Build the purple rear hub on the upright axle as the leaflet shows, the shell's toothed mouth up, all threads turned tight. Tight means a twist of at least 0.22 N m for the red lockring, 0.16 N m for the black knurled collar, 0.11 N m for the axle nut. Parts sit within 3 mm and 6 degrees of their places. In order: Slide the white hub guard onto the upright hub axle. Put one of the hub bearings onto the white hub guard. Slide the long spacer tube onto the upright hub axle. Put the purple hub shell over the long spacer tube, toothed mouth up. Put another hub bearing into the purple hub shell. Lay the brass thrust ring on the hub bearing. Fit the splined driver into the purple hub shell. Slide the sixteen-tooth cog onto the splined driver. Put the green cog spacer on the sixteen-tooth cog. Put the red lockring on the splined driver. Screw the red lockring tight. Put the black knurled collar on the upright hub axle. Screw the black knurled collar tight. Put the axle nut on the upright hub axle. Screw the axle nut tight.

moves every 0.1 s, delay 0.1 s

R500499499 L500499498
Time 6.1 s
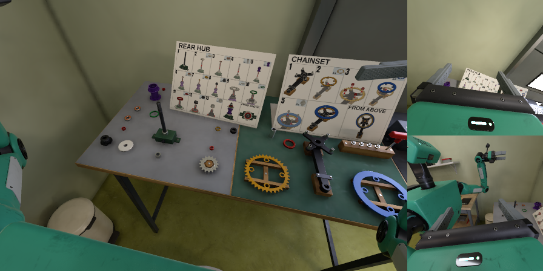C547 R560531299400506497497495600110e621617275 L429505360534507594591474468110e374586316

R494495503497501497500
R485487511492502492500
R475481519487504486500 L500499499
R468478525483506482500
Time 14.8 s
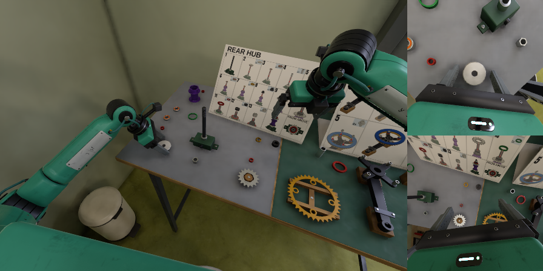C547 R568585353501594534600500496110e639567285 L462636367545588515532500405076e379619294

L501498499500500500492
hold
L500499499
hold
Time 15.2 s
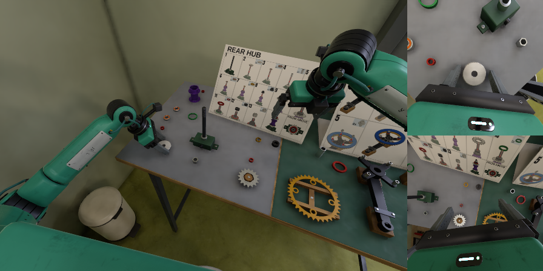C547 R568585353501594534600500496110e639567285 L463636367545588515532500405068e379619294

L500499499500500500460
L500499499500500500460
L500499499500500500490
L500499499500500500490
L500499499500500500490
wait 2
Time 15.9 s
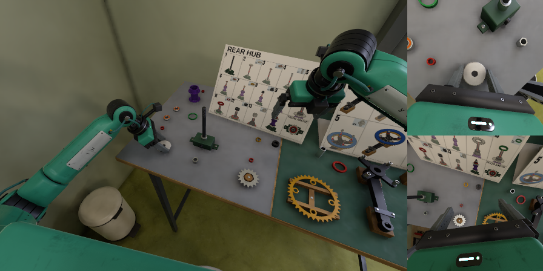C547 R568585353501594534600500496110e639567285 L462636367545588515532500405055e379619294

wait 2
L500485499
L501470499
L501456499e505490518
L502449499500499500500
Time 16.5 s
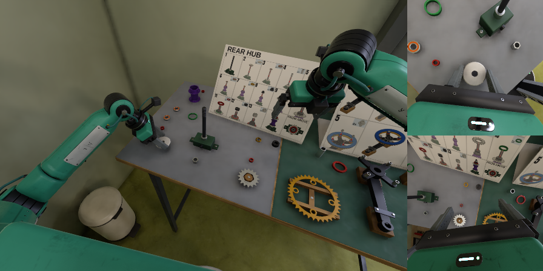C547 R568585353501594534600500496110e639567285 L463628367545588515532500405055e379617296

L504446499500498500500
L506446498500497500500
L509446499500495500500e505472530
L514448499500492500500e502463532
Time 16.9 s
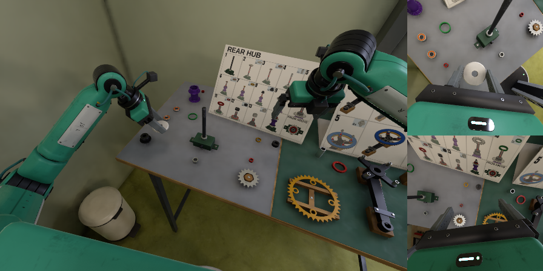C547 R568585353501594534600500496110e639567285 L465605367545588517536500407055e381611306

L524455497500490500500e508464533
L535464496500490500500e517468534
L545477496501493500500e529480533
L548488495501496500500e537491529
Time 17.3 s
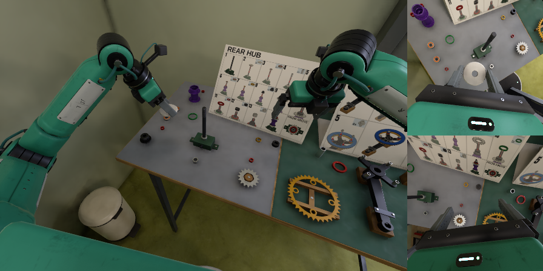C547 R568585353502594534600500496110e639567285 L476588366541588523549500413055e385596320

L541496495500498499500e529494521
L530498496500499499500e516489514
L515499497e507492507
hold
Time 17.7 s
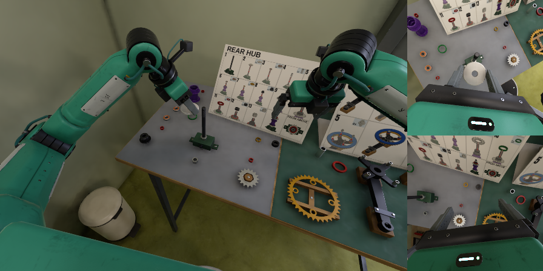C547 R568585353501594534600500496110e639567285 L492586365541588524551500414055e396592330

hold
hold
hold
hold
L507500504
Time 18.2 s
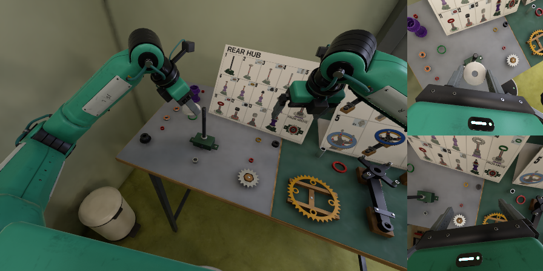C547 R568585353501594534600500496110e639567285 L492586365541588524551500414055e396591330

L514501509
L518502511
L519502512
L516503510
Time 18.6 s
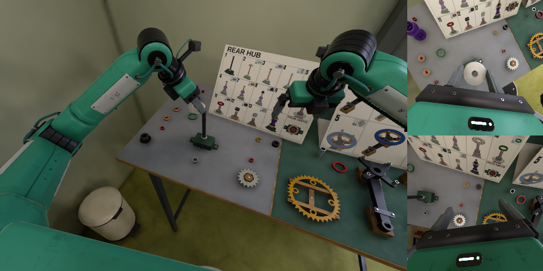C547 R568585353501594534600500496110e639567285 L497587368541588524551500414055e401591332

L511504506
L505504502
L501504500
L499505499
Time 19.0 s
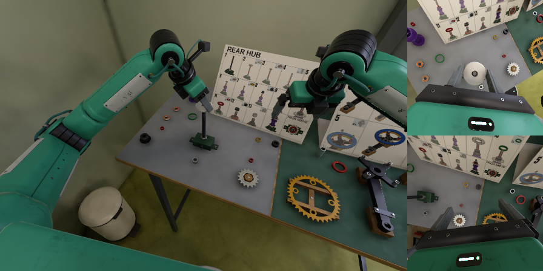C547 R568585352501594534600500496110e639567285 L502589372541588524551500414055e405591334

L499505499
L499503499
hold
hold
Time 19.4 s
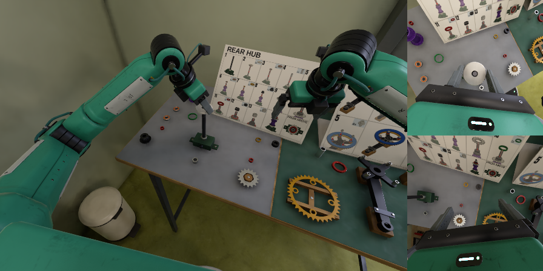C547 R568585353501594534600500496110e639567285 L502591372541588524551500414055e405592333

hold
hold
hold
L499500499
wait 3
L499512499
L499525499
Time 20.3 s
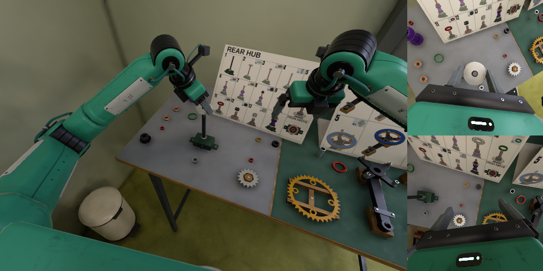C547 R568585353501594534600500496110e639567285 L502591372541588524551500414055e405593333

L499535499
L499538499
L499541499
L499540499
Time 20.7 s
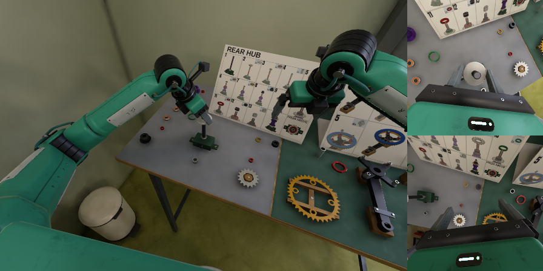C547 R568585353501594534600500496110e639567285 L502605372541588524551500414055e402599329

L499536499
L499530499
L499521499
L499514499
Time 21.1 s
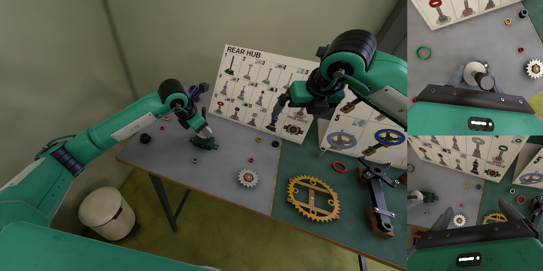C547 R568585353501594534600500496110e639567285 L502621372541588524551500414055e399606324

L499507499
L499501499500500500515
hold
hold
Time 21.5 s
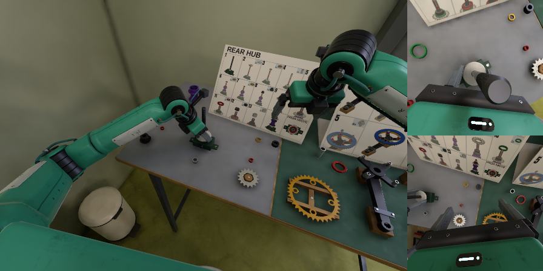C547 R568585353501594534600500496110e639567285 L502625372541588524551500414063e399607323

hold
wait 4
L500499499
L501499499
hold
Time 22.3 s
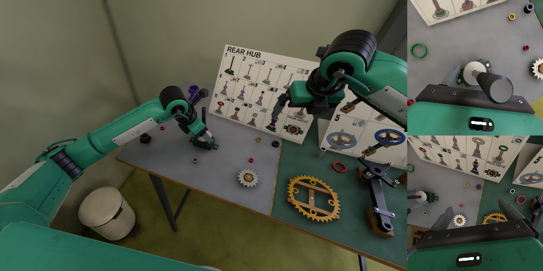C547 R568585353501594534600500496110e639567285 L502625372541588524551500414070e399607323

L500499499
hold
L499497499
L495486497
L489473495500499500500
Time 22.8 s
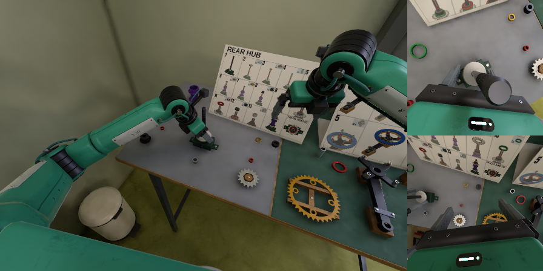C547 R568585353501594534600500496110e639567285 L502625372541588524551500414070e399607323

L478464495500496500500
L467464494500494500496
L456473495500492500500
L450486497500490500500e465491480
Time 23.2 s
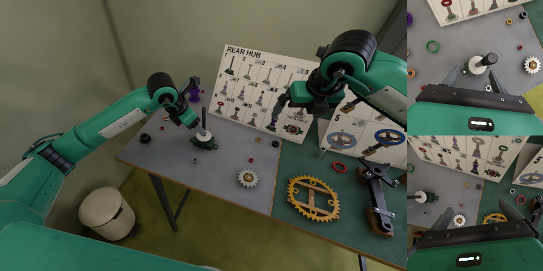C547 R568585353501594534600500496110e639567285 L493611370540588526555500417066e393601323

L446498500500488500500
L446505504500486500495
L450510515500484501500
L458512527500483501497
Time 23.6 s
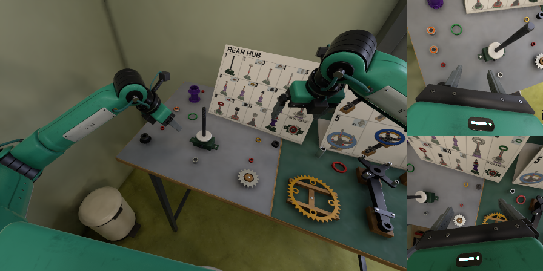C547 R568585353501594534600500496110e639567285 L471609370535588533569500427061e376597312

L471512540500484500500
L484511548500485500500
L495511552501485500500
L501513552501486500496
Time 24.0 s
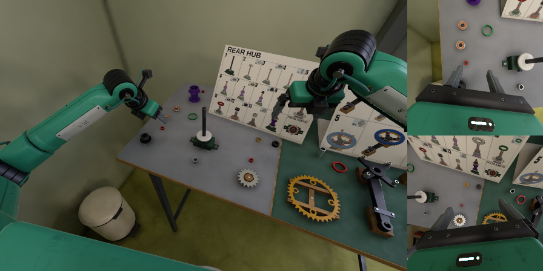C547 R568585353501594534600500496110e639567285 L458615386527588540584499445058e374597310

L503519548501488501500
L503525542501490501500
L503527527501494500500
L502524513501497500500
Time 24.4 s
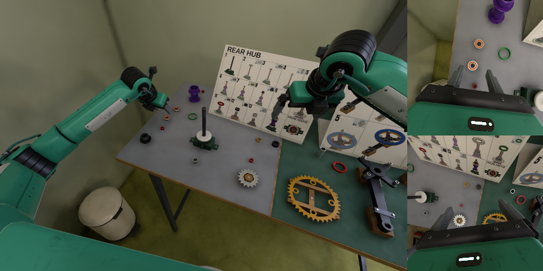C547 R568585353501594534600500496110e639567285 L458623407518588544592500461054e385601318

L501514503
hold
L501499499
hold
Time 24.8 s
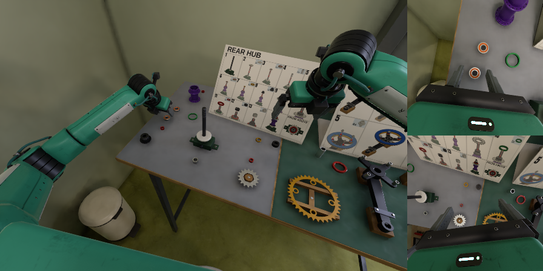C547 R568585352501594534600500496110e639567285 L458630410517588545593500464054e388603318

hold
hold
L501505499
L502511498500500500496
L501514498
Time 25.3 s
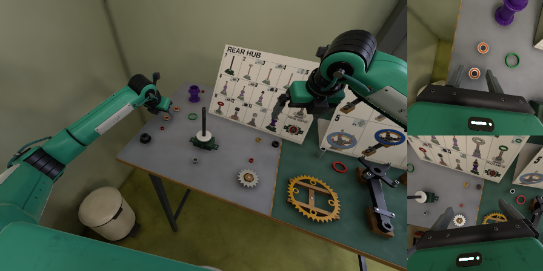C547 R568585353501594534600500496110e639567285 L458631410517588545593500464054e388603318

L500511499
L500506499
hold
hold
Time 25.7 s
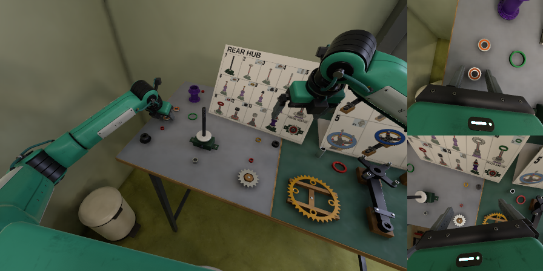C547 R568585353501594534600500496110e639567285 L459636410517588545593500464050e388605317

L500498499500500500492
hold
hold
hold
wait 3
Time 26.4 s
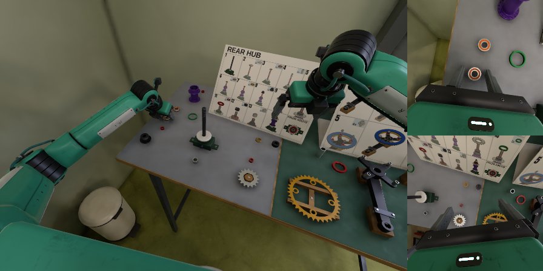C547 R568585353501594534600500496110e639567285 L459636410517588545593500464046e388605317

hold
L500499499500500500460
L500499499500500500460
L500499499500500500490
